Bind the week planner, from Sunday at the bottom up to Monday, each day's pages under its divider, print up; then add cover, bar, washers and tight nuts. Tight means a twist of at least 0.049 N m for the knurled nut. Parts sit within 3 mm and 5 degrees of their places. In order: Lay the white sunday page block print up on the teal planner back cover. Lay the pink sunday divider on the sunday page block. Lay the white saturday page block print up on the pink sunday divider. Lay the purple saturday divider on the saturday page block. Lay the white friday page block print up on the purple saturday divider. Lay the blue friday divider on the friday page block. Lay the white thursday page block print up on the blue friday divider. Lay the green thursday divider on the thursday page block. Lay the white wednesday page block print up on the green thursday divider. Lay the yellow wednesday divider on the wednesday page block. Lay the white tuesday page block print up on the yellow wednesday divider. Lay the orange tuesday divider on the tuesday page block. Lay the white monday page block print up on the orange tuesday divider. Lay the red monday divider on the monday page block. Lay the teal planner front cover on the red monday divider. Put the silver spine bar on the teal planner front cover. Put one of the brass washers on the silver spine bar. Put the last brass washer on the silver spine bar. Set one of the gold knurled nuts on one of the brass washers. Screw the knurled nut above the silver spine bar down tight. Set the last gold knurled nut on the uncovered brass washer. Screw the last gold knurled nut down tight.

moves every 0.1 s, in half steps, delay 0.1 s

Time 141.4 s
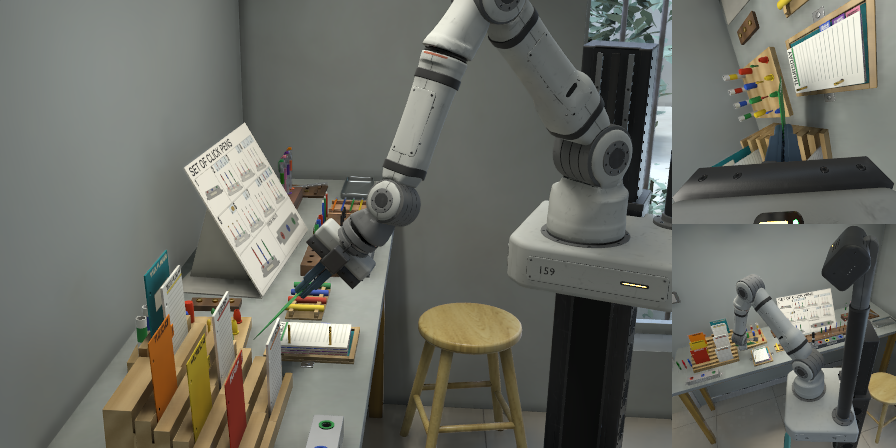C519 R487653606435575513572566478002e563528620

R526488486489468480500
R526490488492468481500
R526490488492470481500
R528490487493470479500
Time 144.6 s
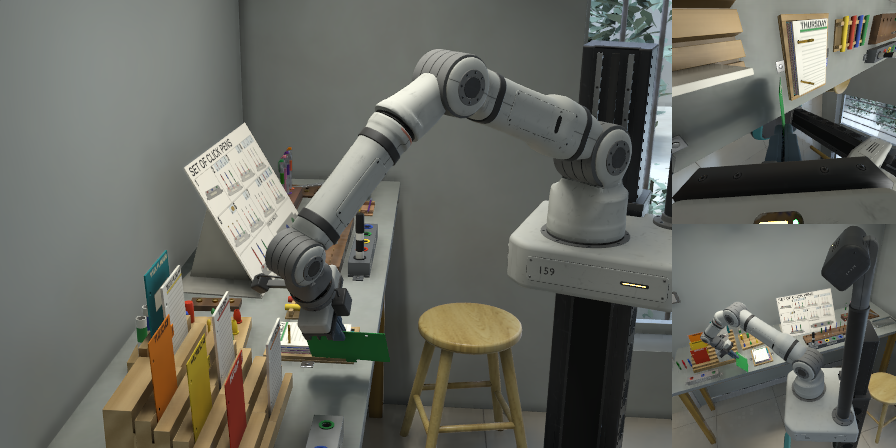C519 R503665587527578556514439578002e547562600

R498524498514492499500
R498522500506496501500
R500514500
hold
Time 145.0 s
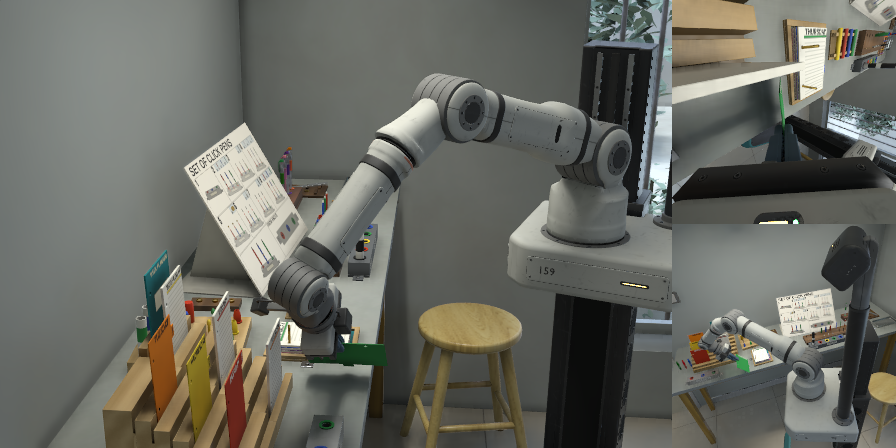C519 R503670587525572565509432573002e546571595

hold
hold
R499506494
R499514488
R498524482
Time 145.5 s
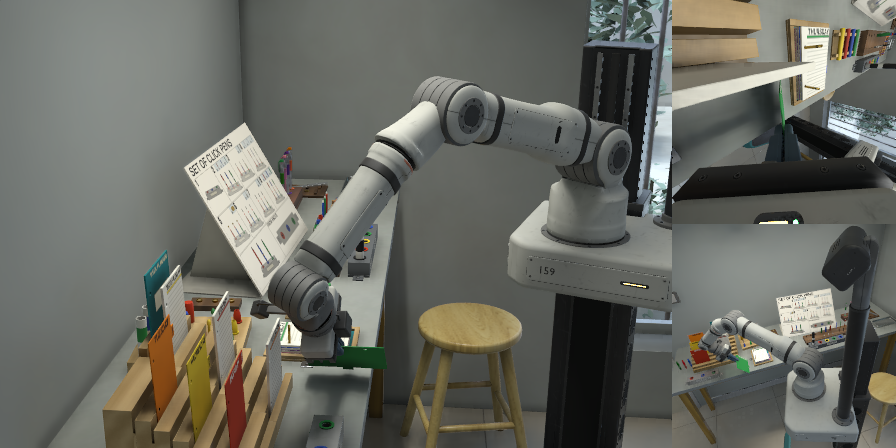C519 R503671586525572564509432573002e546572595

R497530478
R497534480
R498534482
R499532486
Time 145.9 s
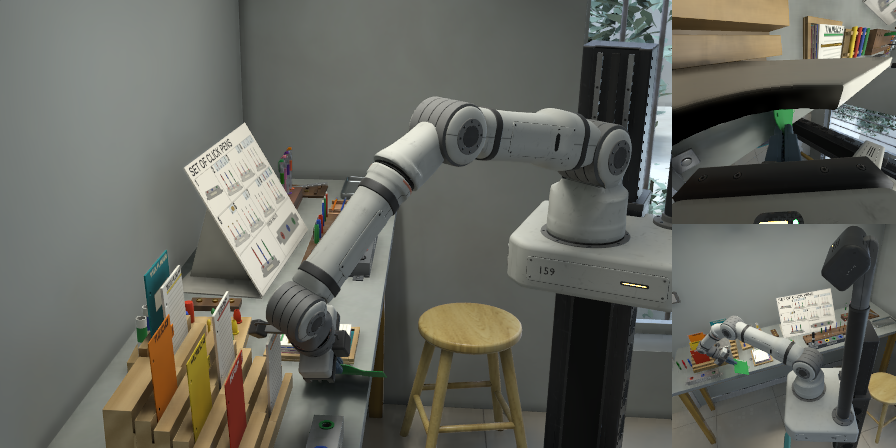C519 R502678582525572565509432573002e546579592

R500530490
R500526492
R499520496500500500517
R500512498
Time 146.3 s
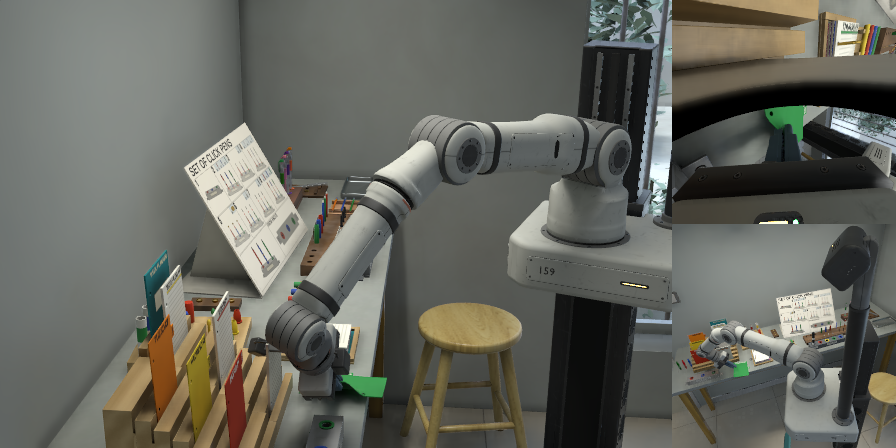C519 R502684580525572565509432573002e545586590

hold
hold
hold
hold
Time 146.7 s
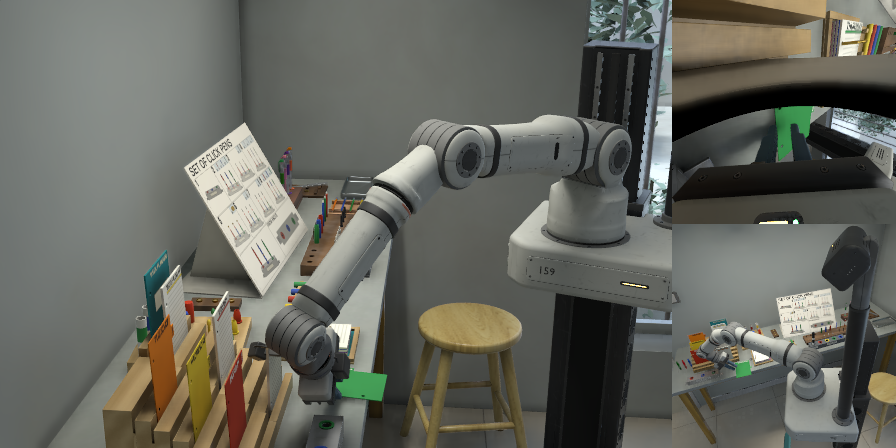C519 R502685579525572565509432573019e545588590

R500500498
R500496492
R498490484
R497480478498500500500
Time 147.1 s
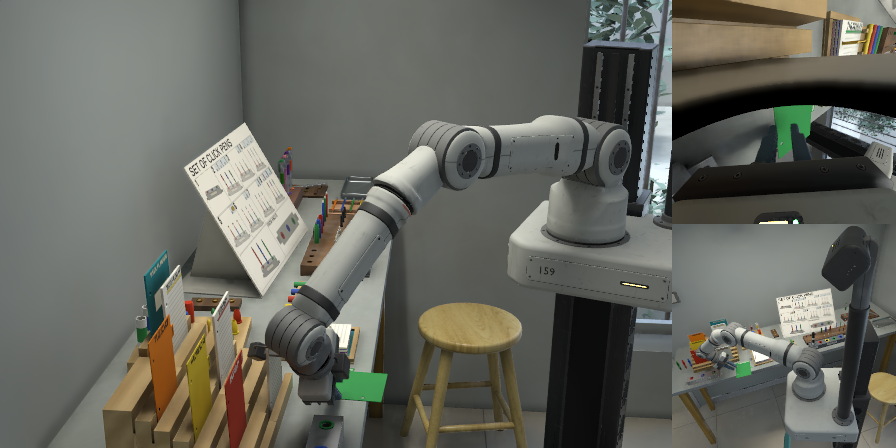C519 R502685578525572565509432573019e545588590

R497472480496498501500
R497456486488498501500
R497448495480496503500
R495462507474496502500
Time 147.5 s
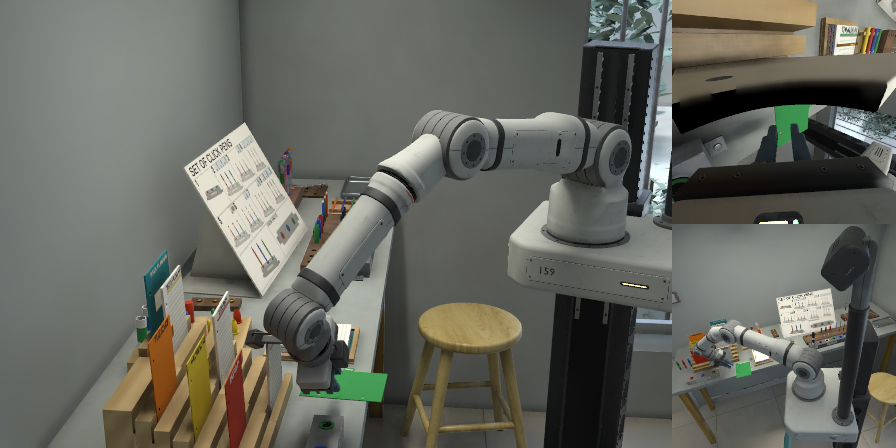C519 R501677574524576560508437577019e546584590

R495484515468496503540
R494498518464496504540
R494498518463496507540
R492498518463498508540
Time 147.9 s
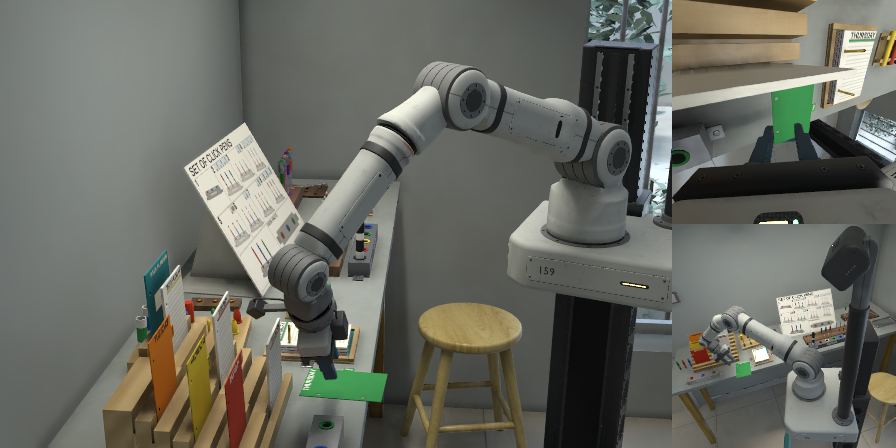C519 R500674577520589541507457590034e547566597

R492500518464500512540
R492502520466500514540
R493504522467500516540
R493518524471502517540
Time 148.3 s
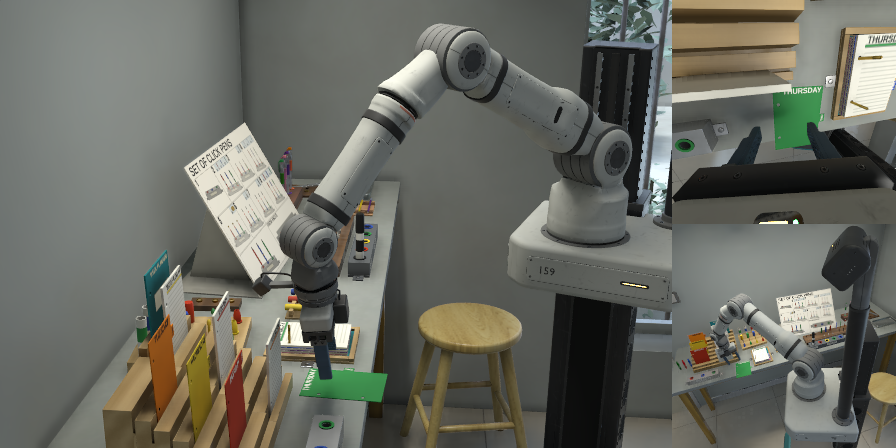C519 R498674581511598516509483598070e548553607

R496532526477502516536
R499532521484502512500
R500524516491502506500
R500512508497502503500
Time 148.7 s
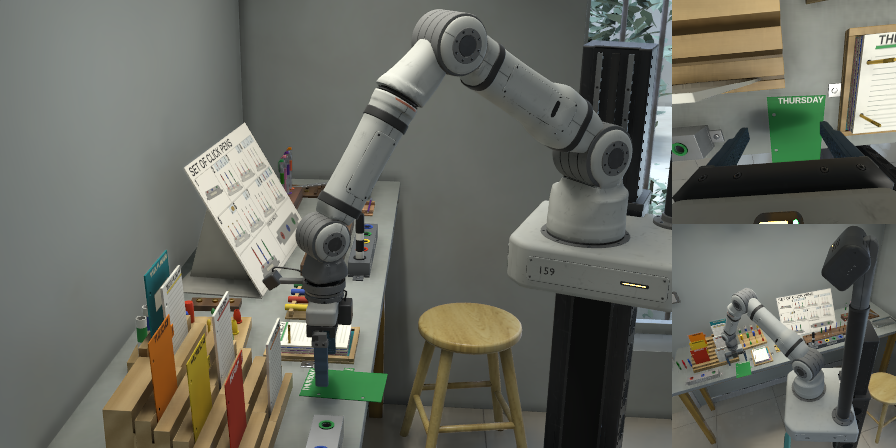C519 R497680586501600501512499599106e548548613

R500504502
hold
hold
R504508507500502500500
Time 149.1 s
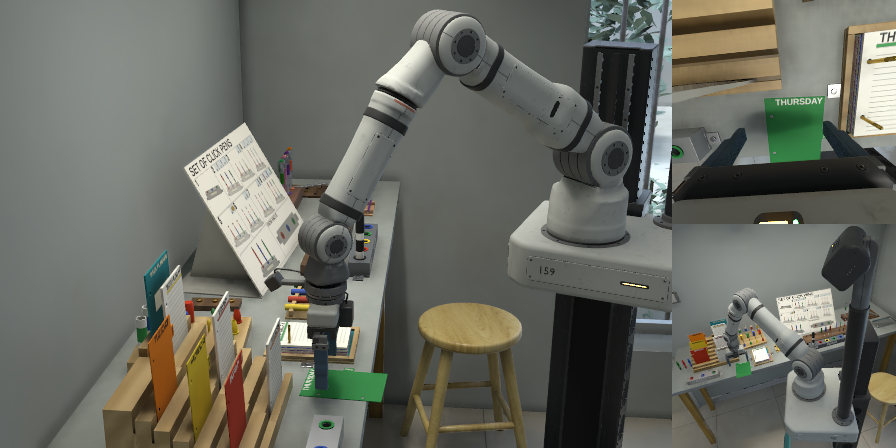C519 R498681587500600500512500599110e547548614

R509518512500504500500
R512528518500506498500
R513530520500508498500
R507526515
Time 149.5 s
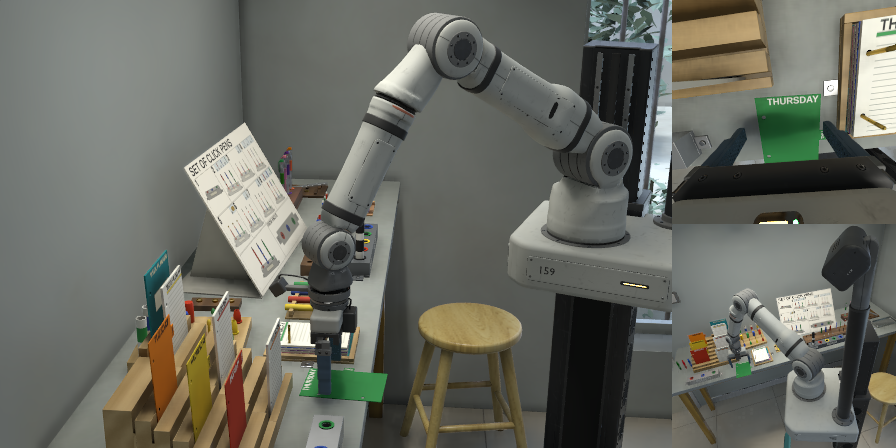C519 R499686590501600500516500599110e546549614

R504520507500502500500
R502518502
R500516500
R500508500
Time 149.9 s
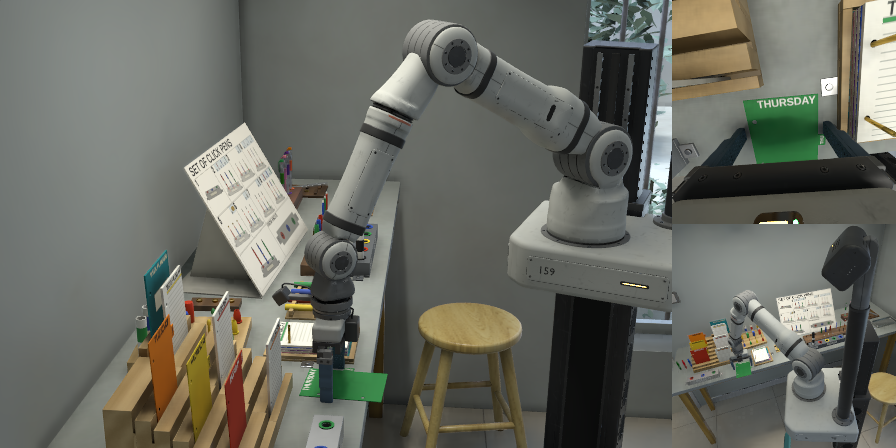C519 R500690591501600500518500598110e544552614

hold
hold
R500506500500500500484
R500502500
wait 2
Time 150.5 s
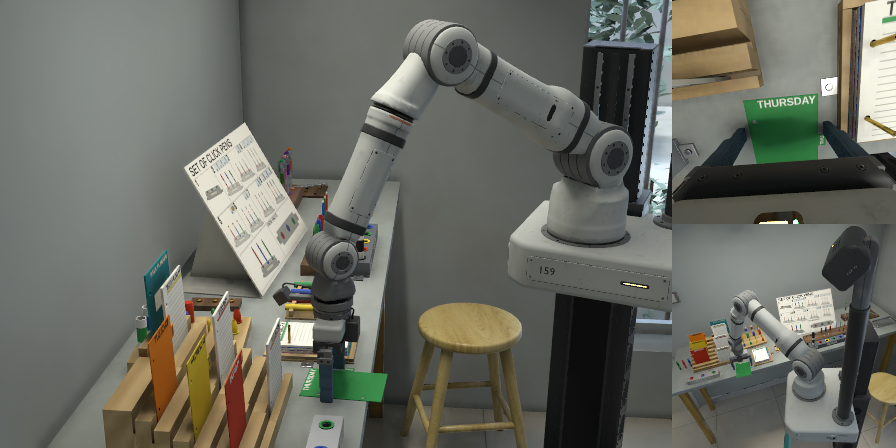C519 R500690591500600500518500598105e544552614

hold
hold
hold
R500492500
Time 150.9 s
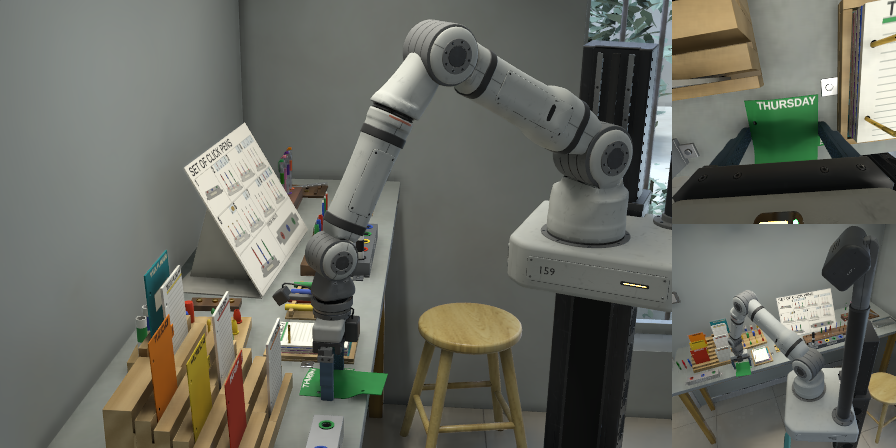C519 R500690591500600500518500598096e544552614

R500480498498500502500
R500462498497500505500
R500448498497498505500
R499440496497498505500
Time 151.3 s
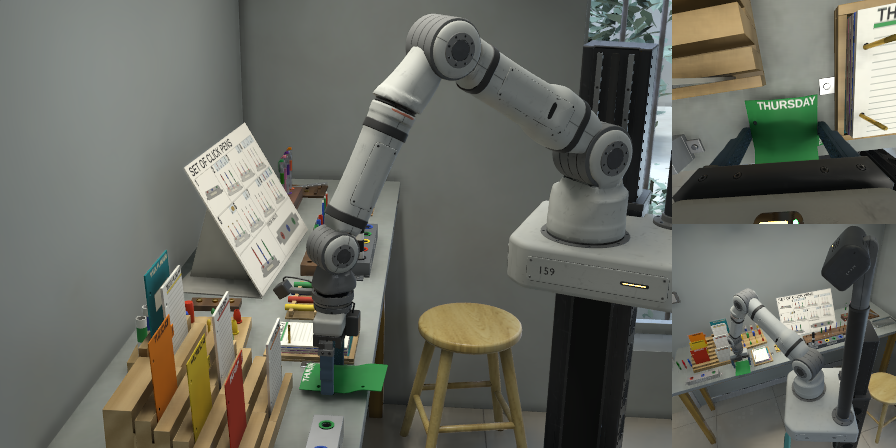C519 R500686591499600499518501598095e546548615

R498442498497498507500
R491448514
R483458535498498502500
R473472562500496500500
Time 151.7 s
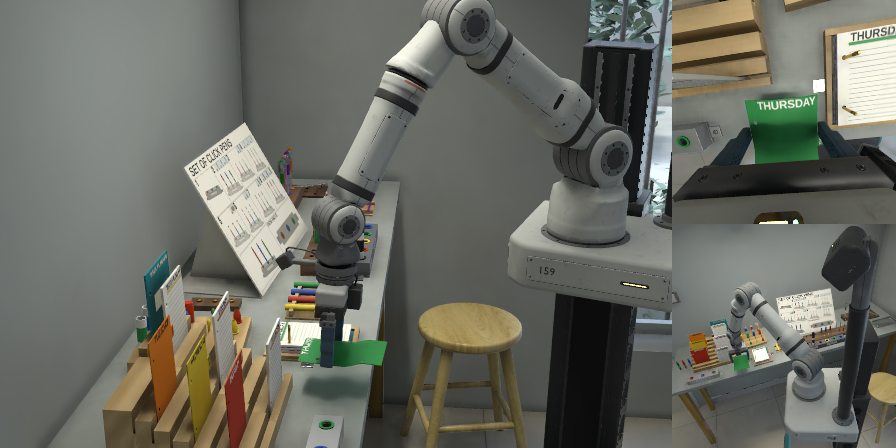C519 R499673592495600497516504599095e552540619

R465482582504494499500
R460492593504494499500
R458496594504496499500
R458500594503500497500
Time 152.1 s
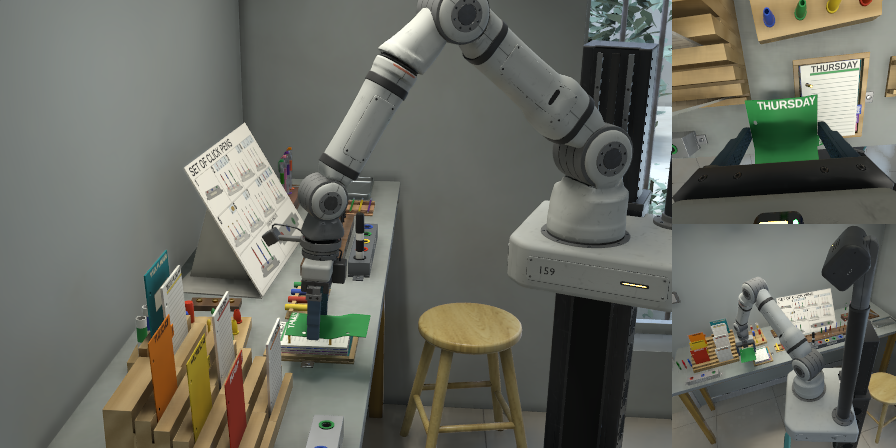C519 R492669608495600498512502599095e550537628

R459504591
R465506582
R472504568502500500500
R480502548
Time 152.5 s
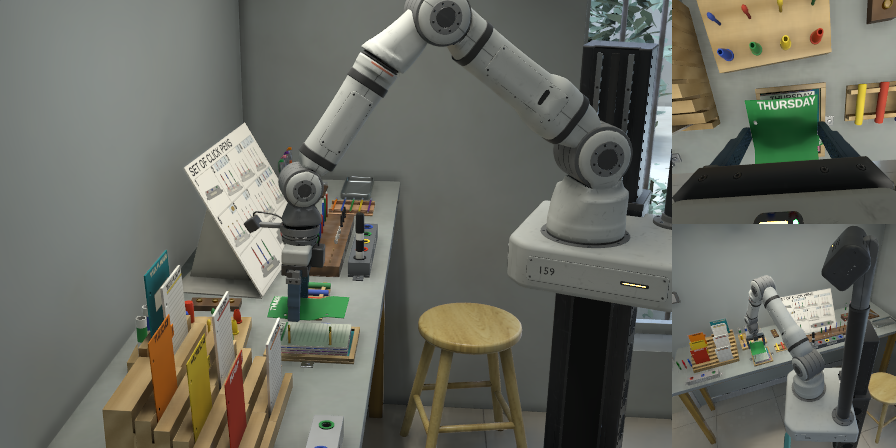C519 R484670627497600499512501599095e545539639

R486502528
R494502512
R499500504
hold
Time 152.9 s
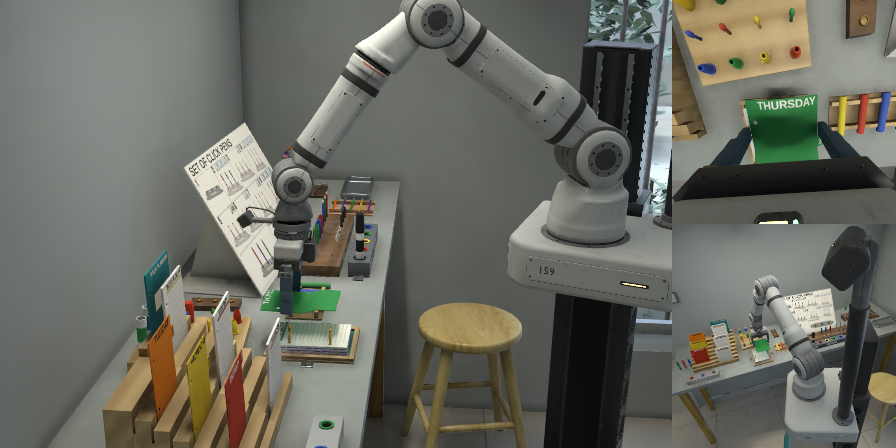C519 R481670634497600500512500599095e543541643

hold
R505500493501500504500
R509502486502498508500
R517504476503496512500
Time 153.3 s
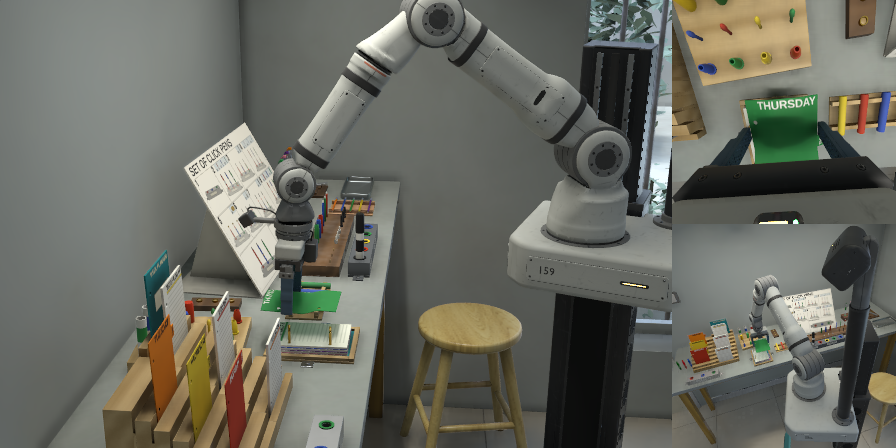C519 R481670633495600500512500599095e543540642

R520506469502496516500
R518508473501498514500
R514510480502498510500
R506514490
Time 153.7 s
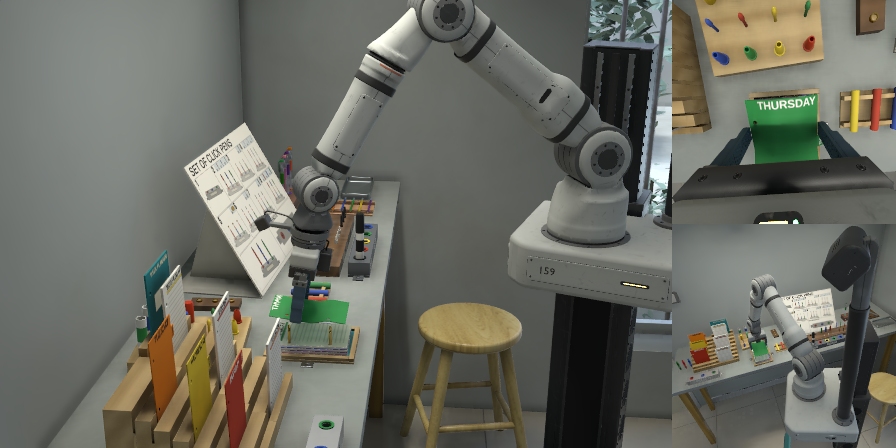C519 R485672628485599502510500600095e546538638

R503514495500500502500
R500514498
R500514500
R500520500
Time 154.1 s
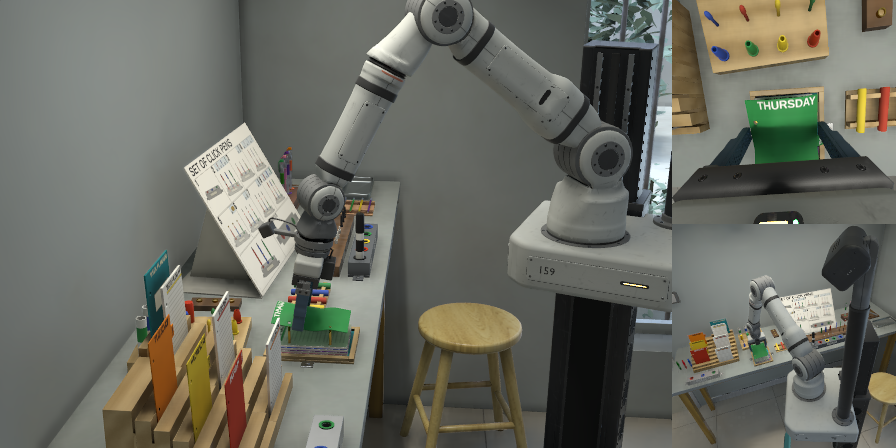C519 R485675627483599502510499600095e546539637

R500526500
R500526500
R500522500
R500512500
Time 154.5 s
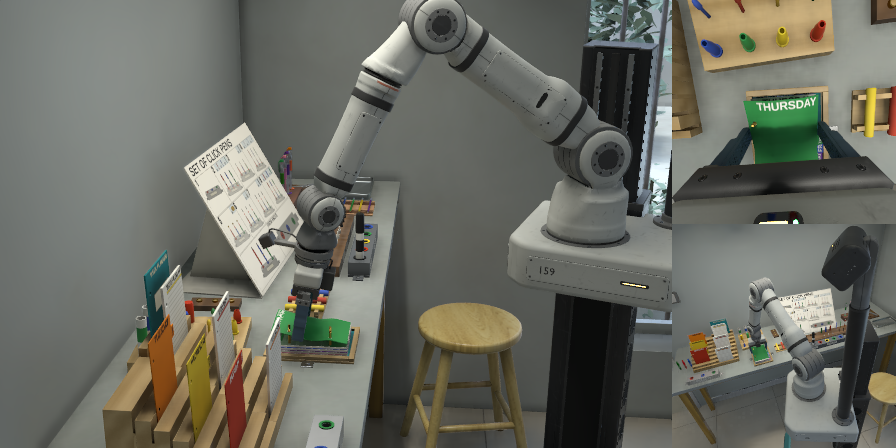C519 R485680627484599502510499600095e543542636

hold
hold
R500500500498500500515
hold
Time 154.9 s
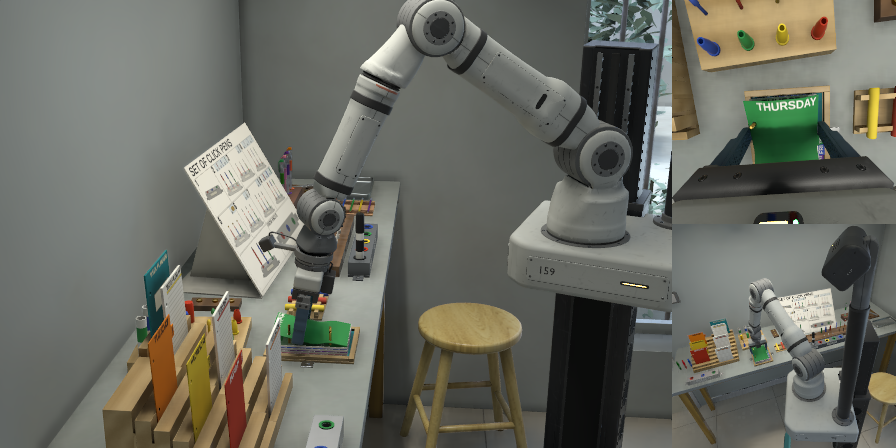C519 R485681627483599502510499600095e542543636

R500500500500500500500
hold
hold
hold
R501498504
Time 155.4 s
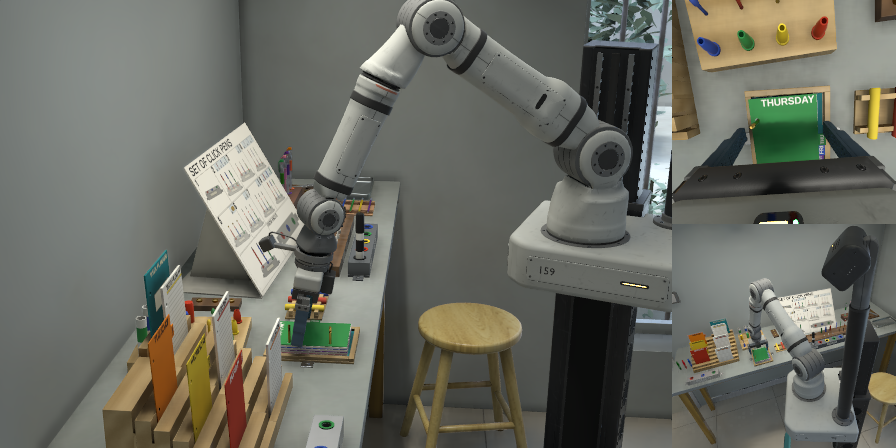C519 R485681627483599502510500600110e542543636

R501494504
R500486500498500502500
R499476494495500507500
R496458484493498514500
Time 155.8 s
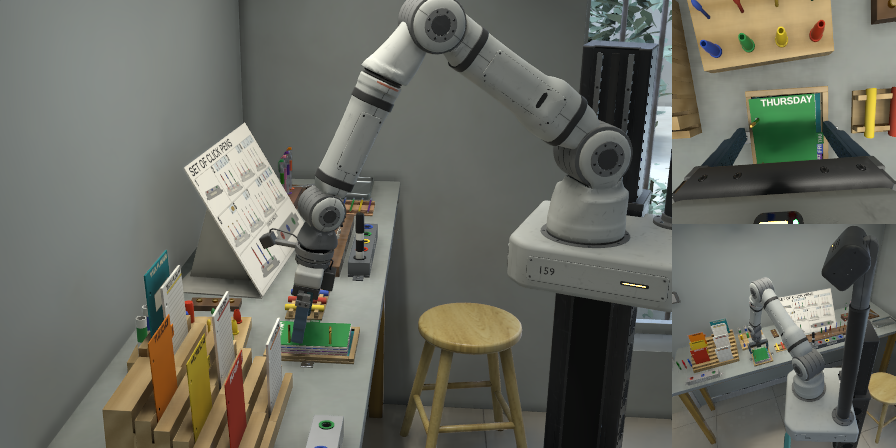C519 R485679627482598501510501600110e543542637

R493438477490498519500
R489422470487498525500
R486412464486496530500
R480414459487496534500
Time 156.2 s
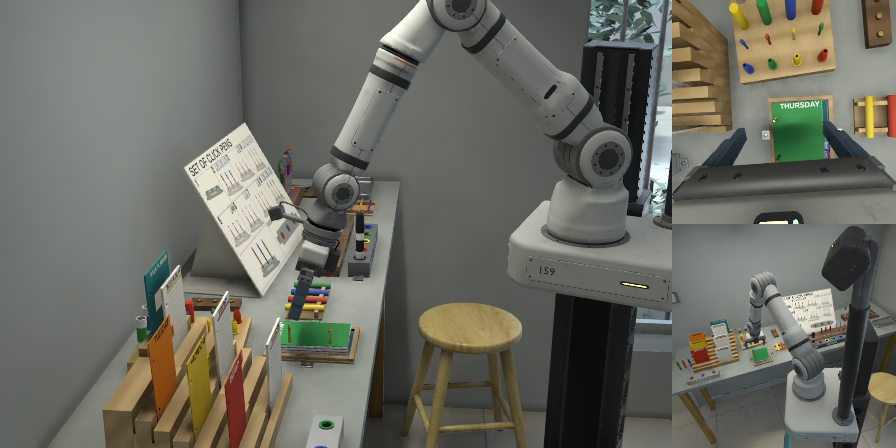C519 R483665621467594493507510599110e551533637

R475420454490496535500
R471430447492494535500
R466438442495496534500
R461446435498496535500
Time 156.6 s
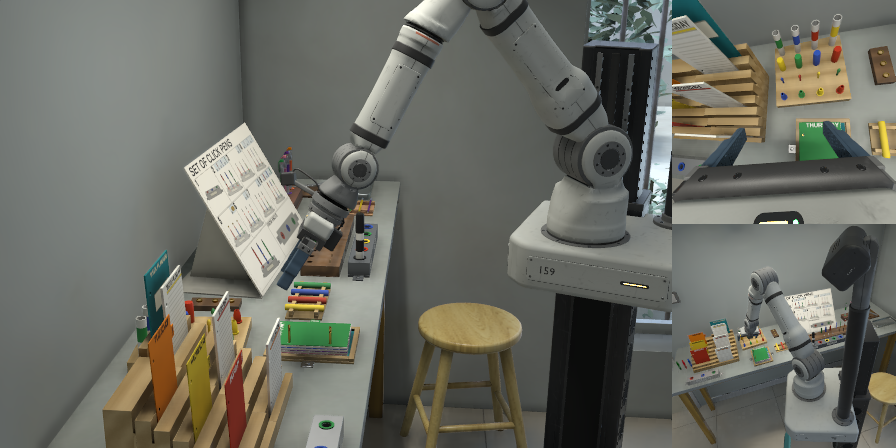C519 R478649611444582485500518598110e561524636

R453452431500498537500
R451458431502498536500
R452462433504500536500
R450466435504504536500
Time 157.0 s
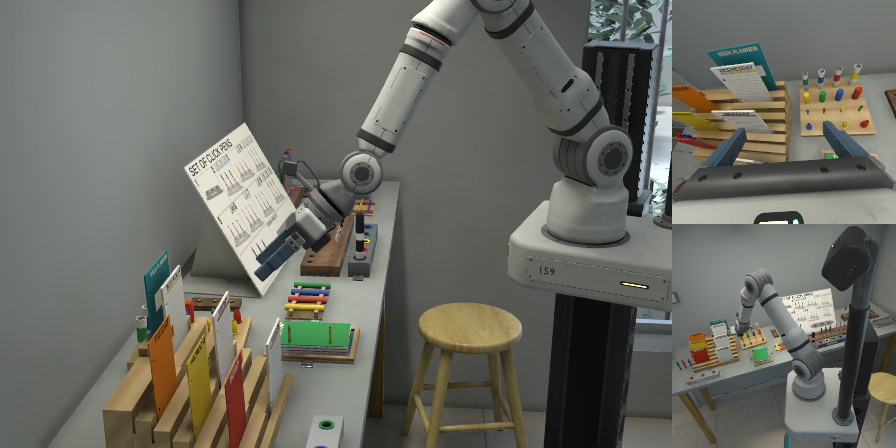C519 R468639597425564485494516598110e563525629

R449470438506506536500
R448476442510510533500
R449480448512512532500
R452484452511514530500
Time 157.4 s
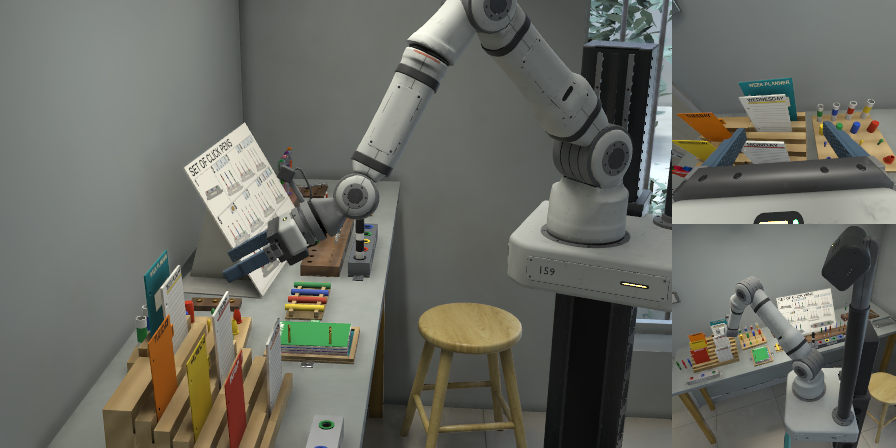C519 R457633584411544493496509600110e560532619

R453488457511518528500
R459492464510518524500
R467494471507516521500
R478494483503510514500
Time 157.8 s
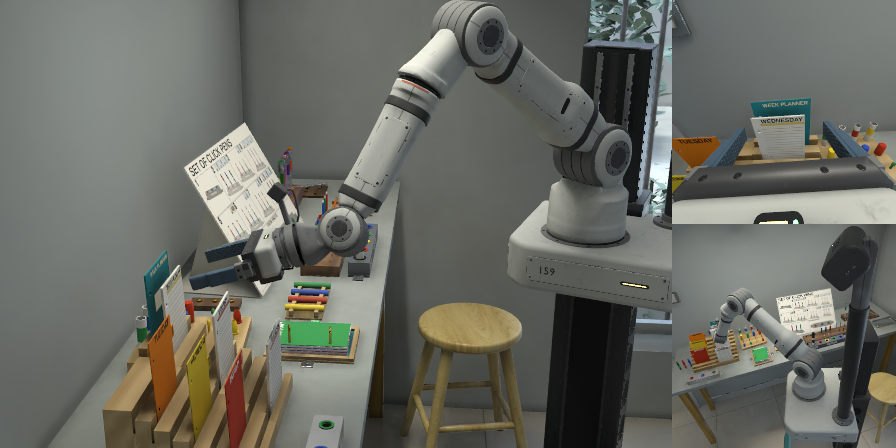C519 R448631575404526507508501600110e555543608

R488498491502506508500
R495498495
hold
hold
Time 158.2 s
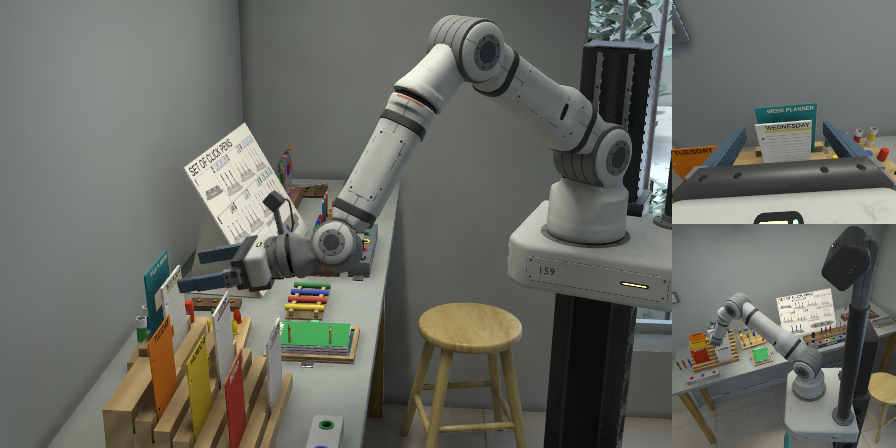C519 R445630573403521512512501599110e553549604

hold
R492506502
R482516500
R469522501
R464520502
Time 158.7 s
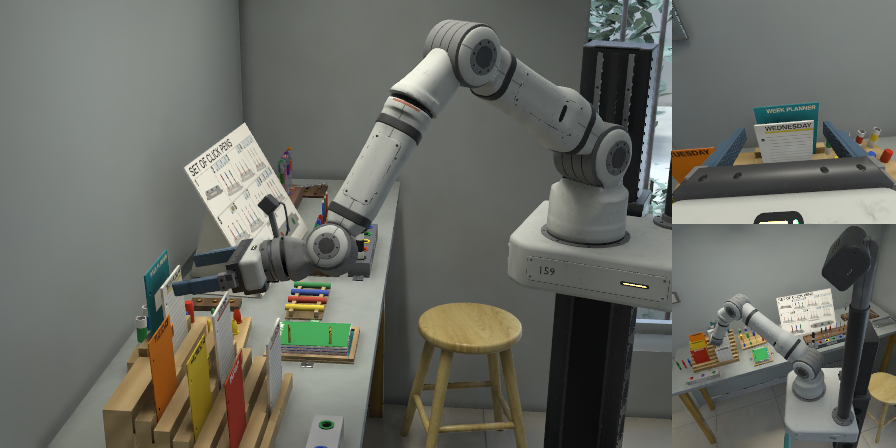C519 R442632573403521512512501599110e552551604

R464514504
R473508506
R486502503
R496500501
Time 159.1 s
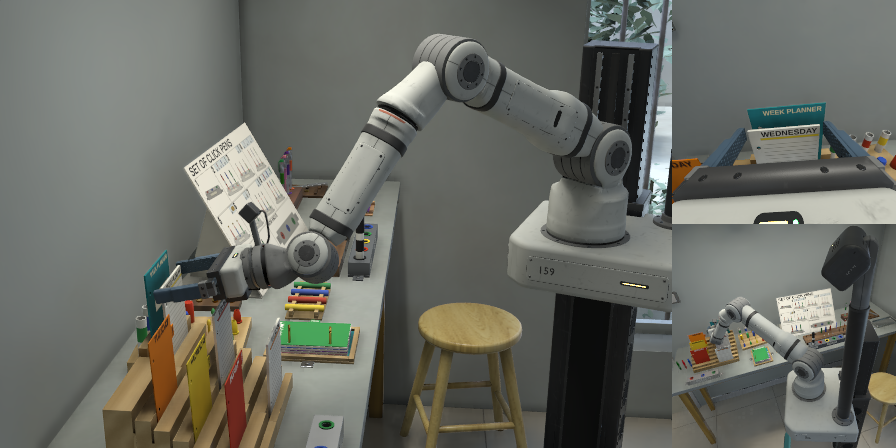C519 R435635574403521512512501599110e547556604

hold
R500500500500500500484
hold
hold
hold
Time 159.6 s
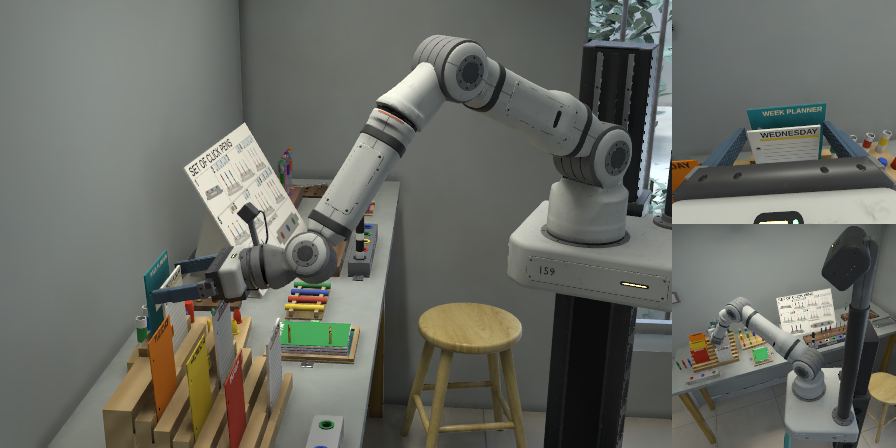C519 R435635574403521512512501599106e547557604

hold
hold
hold
hold
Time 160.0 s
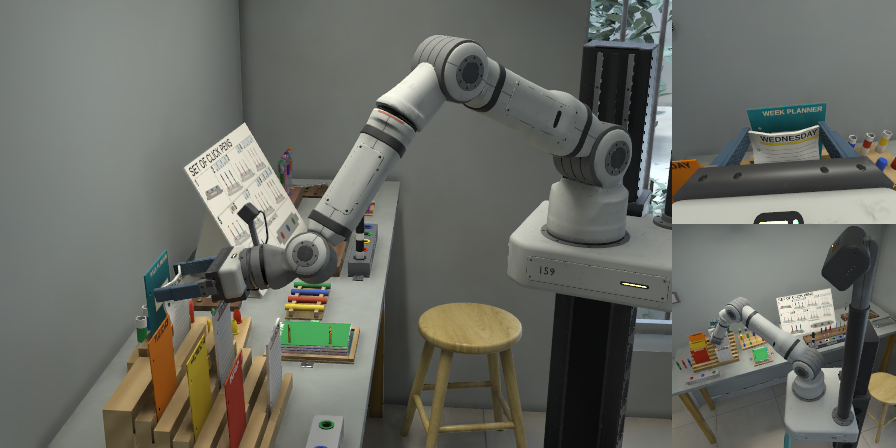C519 R435635574403521512512501599095e547557604

R500488500
R500474500
R504456501
R510440500
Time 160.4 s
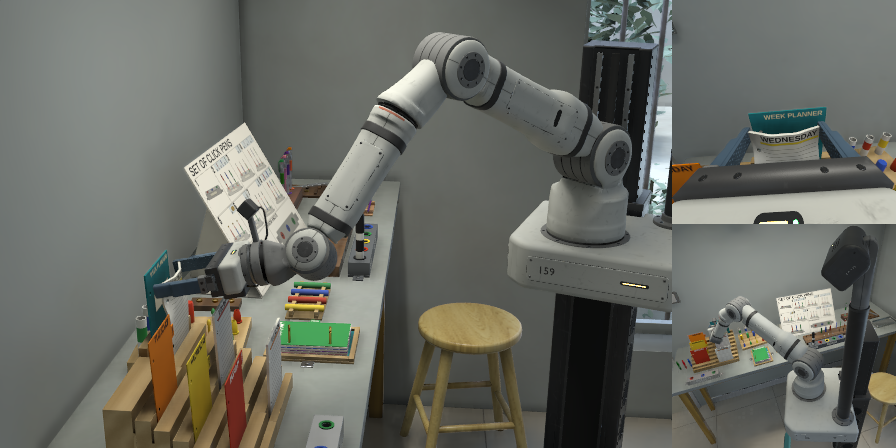C519 R435633574403521511512501599095e548555605

R520420497502502500500
R528408498
R537402502502500500500
R544410512502496500500
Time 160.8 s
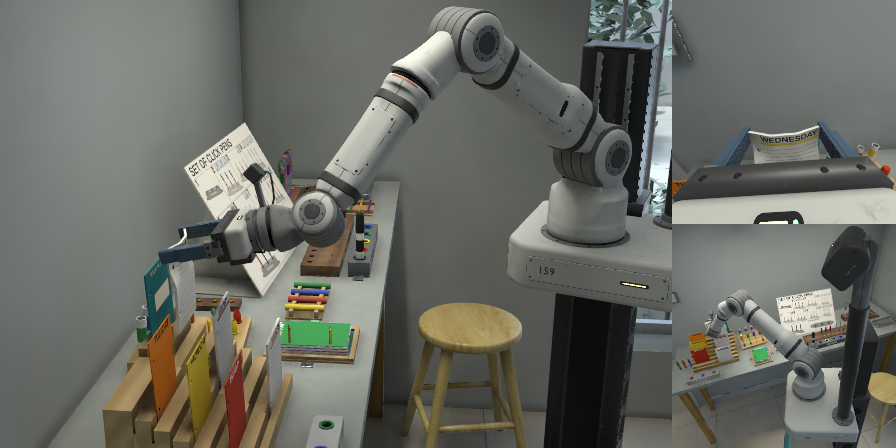C519 R439617573403521512513500599094e555544607

R556446536506492501500
R565486561512490499500
R568518575512488497500
R567532577511486495500
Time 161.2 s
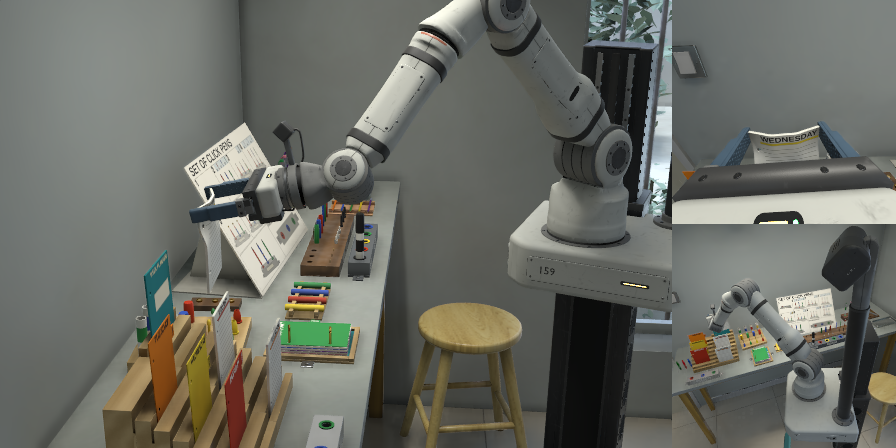C519 R451605580403521508507495600094e565530615

R565540575509486494500
R563544576506486492500
R562550574502484491500
R561554570499484488500
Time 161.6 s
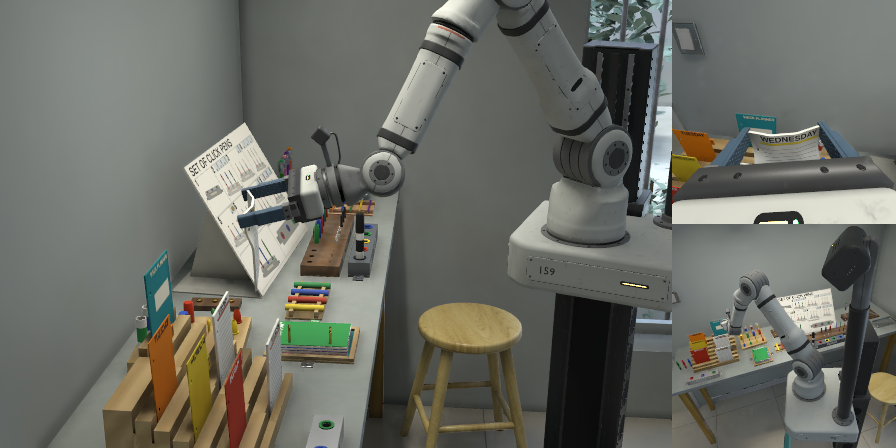C519 R465613597403525499496488599094e569522624

R560560566499484486500
R558566565496486484500
R557570563492488481500
R555574559489488478500
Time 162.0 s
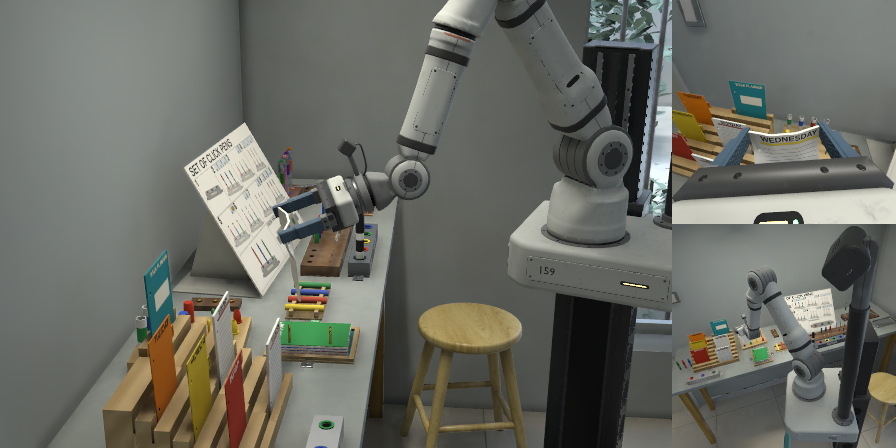C519 R478626611407534487483490598095e568520633

R547584545492492475500
R533594529498496472500
R502590510505498466500
R475578498506500464500
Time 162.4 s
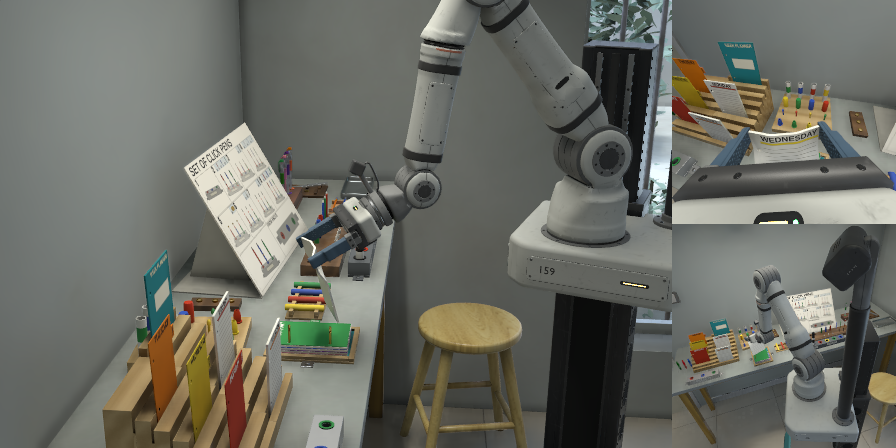C519 R488643621415549480476500597095e561524639

R465558498504506464500
R470544503498512466500
R480530511494516466500
R488524517492520467500
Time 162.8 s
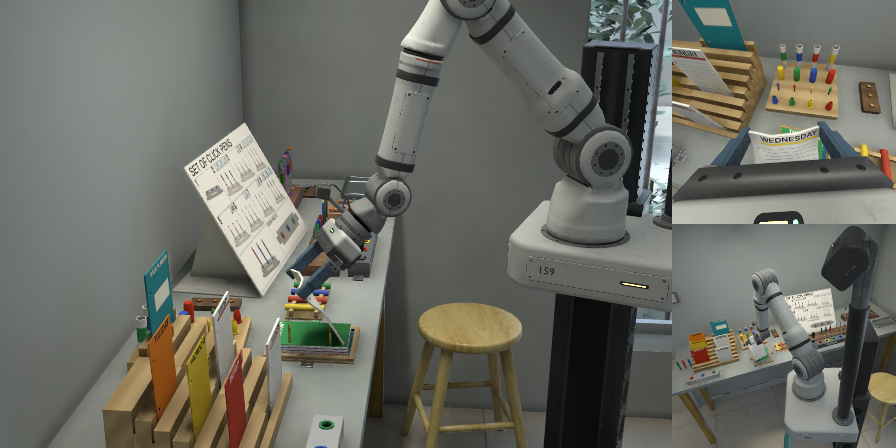C519 R482657621430570483481504598095e555529639

R491522516493522469500
R493522516493522471500
R496520517493522471500
R498520519493522471500
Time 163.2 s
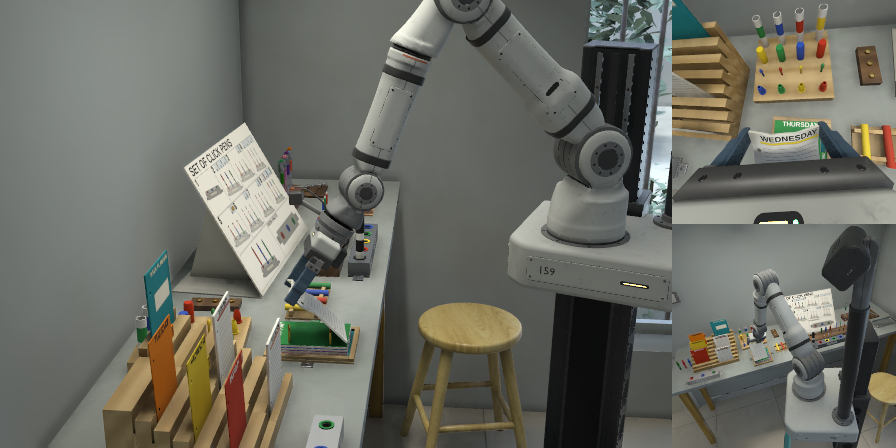C519 R480663625446584489498512599095e553530640

R502522518496524472500
R504522518498524472500
R504518518500524471500
R506518517500524471500
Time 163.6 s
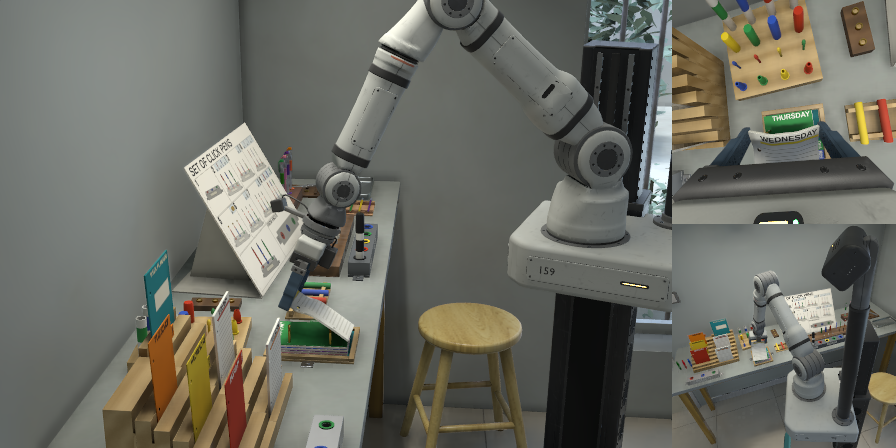C519 R480667628464593494518514597095e550533641

R507518515502522471500
R509516514502522471500
R509514512502520475500
R507512511503518479500
